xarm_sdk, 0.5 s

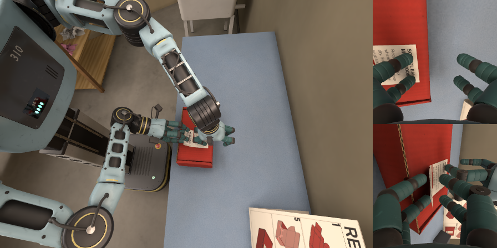R 452 -17 94, 85 -1 -53, 53 -1 85, 16, tips 19 -19 131, 19 14 130, -19 15 130, -19 -14 131. L 566 -25 80, 17 0 -99, 99 -3 17, 56, tips 19 36 119, 19 -36 119, -19 -37 119, -19 36 119. Base. Camera 547 -218 682, -14 38 -91, 99 8 -12
right.set_servo_cartesian([452.3, -16.7, 94.3, 121.8, -0.3, 89.0])
right.set_gripper_position(125)
right.move_thumb(18.8, -18.7, 130.8)
right.move_index(18.6, 13.9, 130.4)
right.move_middle(-18.6, 14.8, 130.4)
right.move_ring(-18.6, -13.8, 130.5)
left.set_servo_cartesian([566.5, -24.6, 80.2, 170.4, 0.0, 88.3])
left.set_gripper_position(425)
left.move_thumb(18.6, 36.2, 119.1)
left.move_index(18.6, -35.9, 118.9)
left.move_middle(-18.6, -36.8, 118.8)
left.move_ring(-18.6, 36.2, 118.7)
base.move(0.0, 0.0, 0.0)

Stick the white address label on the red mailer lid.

right.set_servo_cartesian([430.0, -16.2, 95.2, 121.9, -0.3, 89.0])
right.set_gripper_position(130)
right.move_thumb(18.8, -19.6, 131.1)
right.move_index(18.6, 16.2, 130.4)
right.move_middle(-18.6, 16.5, 130.5)
right.move_ring(-18.6, -16.6, 130.7)
left.set_servo_cartesian([566.6, -24.3, 74.5, 169.7, -0.1, 88.3])
left.set_gripper_position(466)
left.move_thumb(18.6, 36.4, 119.1)
left.move_index(18.6, -44.5, 120.1)
left.move_middle(-18.6, -37.9, 120.1)
left.move_ring(-18.6, 36.2, 118.6)
base.move(0.2, 0.0, 0.0)
